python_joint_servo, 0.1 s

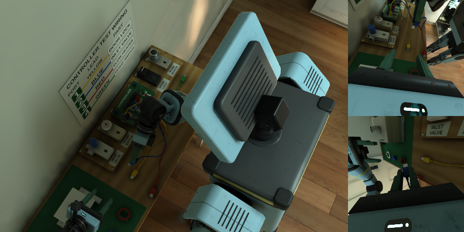R joints 47 -9 -43 98 -132 88 51, 374 181 151, -2 73 -68, 24 -66 -71, 17. L joints 26 53 3 94 -68 99 -73, 394 359 156, 1 -85 -53, -100 -1 0, 56. Torso joints 505. Base. Camera 73 425 1421, 19 -34 -92, -87 -50 1
right.servo_j([0.824, -0.165, -0.755, 1.717, -2.298, 1.542, 0.892])
right.gripper.move(0.017)
left.servo_j([0.445, 0.919, 0.049, 1.634, -1.184, 1.722, -1.268])
left.gripper.move(0.056)
torso.move(0.505)
base.move(0.000, 0.000, 0.000)

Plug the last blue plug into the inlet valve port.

right.servo_j([0.881, -0.160, -0.718, 1.698, -2.273, 1.606, 1.225])
right.gripper.move(0.000)
left.servo_j([0.446, 0.920, 0.050, 1.635, -1.183, 1.722, -1.267])
